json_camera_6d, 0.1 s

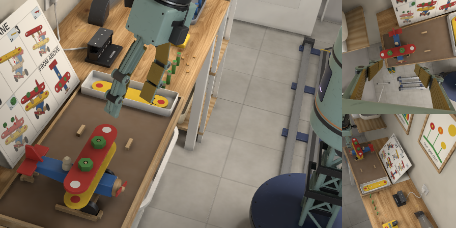R -86 -31 1241, -33 82 47, 52 -25 82, 120. Camera 1076, 12 -77 -63
{"arm": {"position": [-0.086, -0.031, 1.241], "rotation": [-0.787, -0.514, 0.340, 0.519, -0.254, 0.816], "gripper": 0.120}}

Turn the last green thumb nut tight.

{"done": true}
